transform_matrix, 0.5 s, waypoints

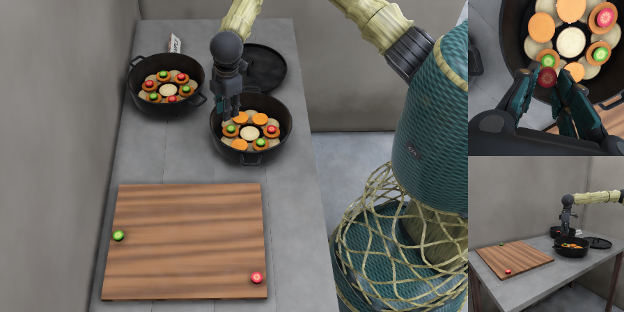R 578 -381 935, 0 0 -100, -16 99 0, 28. Base. Camera 993 575 1993, -26 -57 -78, -91 42 0
matrix: -0.987 -0.159 0.003 0.578 -0.159 0.987 0.003 -0.381 -0.003 0.002 -1.000 0.935; gripper: 0.028
base: 0.000 0.000 0.000

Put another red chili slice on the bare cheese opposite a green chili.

matrix: -0.987 -0.163 -0.004 0.523 -0.163 0.987 0.001 -0.419 0.004 0.002 -1.000 0.922
